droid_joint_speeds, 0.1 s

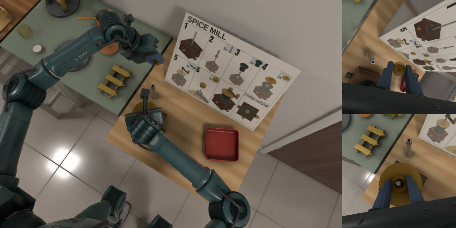R joints 72 8 -75 95 -127 78 39, 484 111 150, 39 36 -85, 68 -73 1, 31. L joints 83 32 -66 66 -93 77 57, 643 158 221, 30 -41 -86, 36 -79 50, 25. Torso joints 418. Base. Camera 304 -106 927, 27 17 -95, 52 -86 0

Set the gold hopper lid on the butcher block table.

[0.10, -0.01, 0.07, 0.02, 0.10, 0.10, 0.00, 0.81, 0.00, 0.00, 0.00, 0.01, 0.00, 0.00, 0.00, 0.86, 0.001, 0.000, 0.000, 0.00]
